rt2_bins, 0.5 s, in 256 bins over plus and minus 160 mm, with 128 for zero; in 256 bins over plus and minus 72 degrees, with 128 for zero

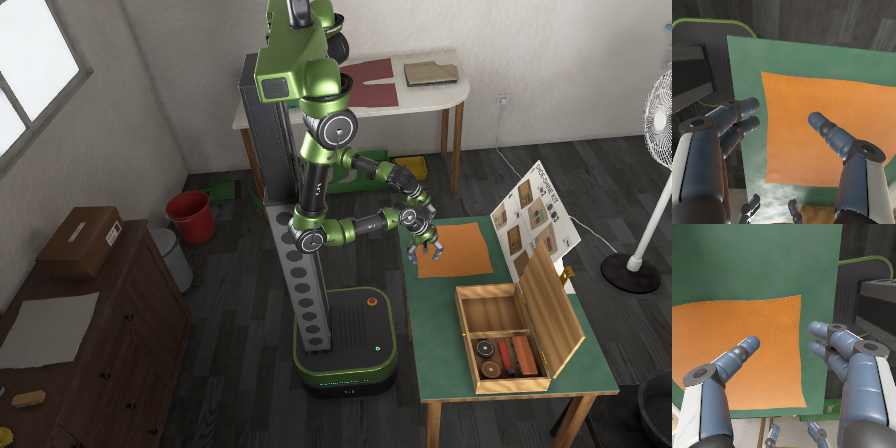R 353 -151 847, 1 0 -100, -100 6 -1, 53, tips 0 -36 145, 12 35 146, -12 35 146. L 364 46 848, 1 0 -100, 100 -5 1, 53, tips 0 36 145, 12 -35 146, -12 -35 147. Base. Camera 128 -1340 2151, -5 74 -67, 99 -4 -11

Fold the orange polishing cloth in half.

0 128 126 94 128 128 129 146 128 128 128 128 128 128 128 128 128 128 125 95 128 128 129 147 128 128 128 128 128 128 128 128 128 128 128 128
